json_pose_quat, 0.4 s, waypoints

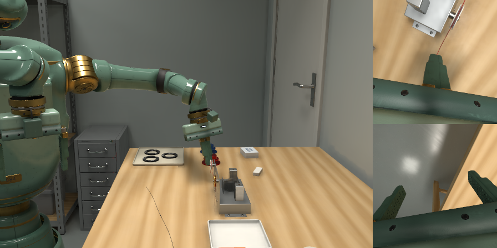R 508 21 966, 0 0 -100, 0 100 0, 110. L 418 524 870, 26 8 -96, -30 -94 -16, 0. Camera 1301 -84 1232, -84 50 -23, 51 86 0
{"right": {"position": [0.508, 0.021, 0.966], "rotation": [0.001, 0.000, -1.000, 0.000], "gripper": 0.110}, "left": {"position": [0.418, 0.524, 0.870], "rotation": [0.063, -0.977, 0.163, -0.124], "gripper": 0.000}}

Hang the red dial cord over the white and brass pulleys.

{"left": {"gripper": 0.020}}
